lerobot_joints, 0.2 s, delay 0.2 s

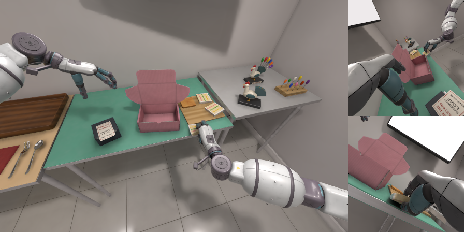R joints 40 56 -59 122 -51 -60 100, 643 -220 34, 76 -2 -65, 65 -1 76, 11, tips 22 42 153, 30 73 154, 6 74 154. L joints 96 55 -64 85 116 -70 -54, 775 272 268, 4 -17 -98, -23 96 -18, 119, tips 21 14 152, 30 -130 154, 6 -130 154. Torso joints 472. Base. Head -8 46. Camera 200 -11 634, 69 -10 -72, -14 -99 0
{"right_j1.pos": 39.6, "right_j2.pos": 56.3, "right_j3.pos": -59.4, "right_j4.pos": 121.6, "right_j5.pos": -51.3, "right_j6.pos": -60.0, "right_j7.pos": 100.0, "right_grip.pos": 9, "right_thumb_x.pos": 21.9, "right_thumb_y.pos": 41.9, "right_thumb_z.pos": 153.1, "right_index_x.pos": 29.5, "right_index_y.pos": 72.7, "right_index_z.pos": 154.1, "right_middle_x.pos": 5.7, "right_middle_y.pos": 74.1, "right_middle_z.pos": 154.1, "left_j1.pos": 95.9, "left_j2.pos": 55.3, "left_j3.pos": -64.3, "left_j4.pos": 84.7, "left_j5.pos": 115.7, "left_j6.pos": -69.6, "left_j7.pos": -53.8, "left_grip.pos": 100, "left_thumb_x.pos": 21.4, "left_thumb_y.pos": 13.5, "left_thumb_z.pos": 151.9, "left_index_x.pos": 29.9, "left_index_y.pos": -129.6, "left_index_z.pos": 153.6, "left_middle_x.pos": 5.8, "left_middle_y.pos": -130.1, "left_middle_z.pos": 154.5, "t1.pos": 472.1, "forward.pos": 0.0, "left.pos": 0.0, "turn_left.pos": 0.0, "pan.pos": -8.0, "tilt.pos": 45.8}

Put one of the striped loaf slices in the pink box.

{"right_j1.pos": 54.1, "right_j2.pos": 61.6, "right_j3.pos": -59.7, "right_j4.pos": 127.5, "right_j5.pos": -10.5, "right_j6.pos": -57.4, "right_j7.pos": 79.1, "right_grip.pos": 8, "right_thumb_x.pos": 21.8, "right_thumb_y.pos": 43.0, "right_thumb_z.pos": 152.8, "right_index_x.pos": 29.5, "right_index_y.pos": 72.2, "right_index_z.pos": 154.0, "right_middle_x.pos": 5.7, "right_middle_y.pos": 73.7, "right_middle_z.pos": 154.0, "left_j1.pos": 95.9, "left_j2.pos": 55.3, "left_j3.pos": -64.3, "left_j4.pos": 84.6, "left_j5.pos": 115.7, "left_j6.pos": -69.6, "left_j7.pos": -53.9, "left_grip.pos": 100, "left_thumb_x.pos": 21.4, "left_thumb_y.pos": 13.5, "left_thumb_z.pos": 151.9, "left_index_x.pos": 29.9, "left_index_y.pos": -129.6, "left_index_z.pos": 153.6, "left_middle_x.pos": 5.8, "left_middle_y.pos": -130.1, "left_middle_z.pos": 154.5, "t1.pos": 472.6, "forward.pos": 0.1, "left.pos": -0.1, "turn_left.pos": 0.0, "pan.pos": -7.9, "tilt.pos": 45.8}
